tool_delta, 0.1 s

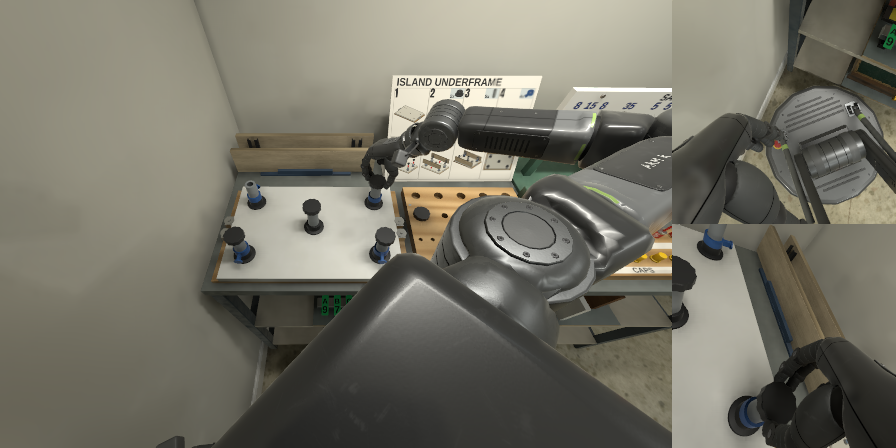R 113 471 479, 1 100 0, -73 1 68, 38, tips 15 20 124, 24 72 125, 6 72 125, -10 42 56, -22 42 51. L -179 626 -105, 68 71 -17, 56 -66 -51, 96, tips 15 12 123, 21 -106 124, 4 -106 125, -13 -107 122, -28 -104 102. Base. Head -46 54. Camera 1416, 1 81 58, 100 -1 0

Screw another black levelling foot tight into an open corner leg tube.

R500500501500500540485t502518496i499491498m500492498r500500500l501500500 L500500500500500500500 B500500500 E501499
